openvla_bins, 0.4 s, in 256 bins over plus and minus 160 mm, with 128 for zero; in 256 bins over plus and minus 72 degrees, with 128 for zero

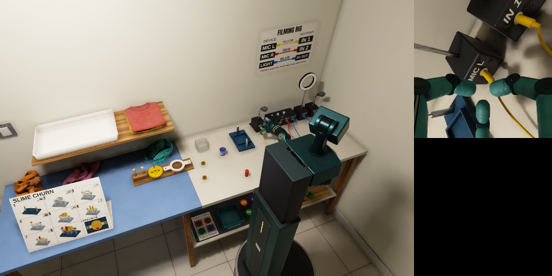R 404 -75 2008, -25 -2 97, 24 97 9, 21, tips 0 -19 137, 16 9 136, -17 10 136. Base. Camera 2196, -2 -73 -68

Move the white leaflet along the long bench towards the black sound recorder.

133 130 125 128 127 121 36 128 128 128 128 128 128 128 128 128 128 128 128
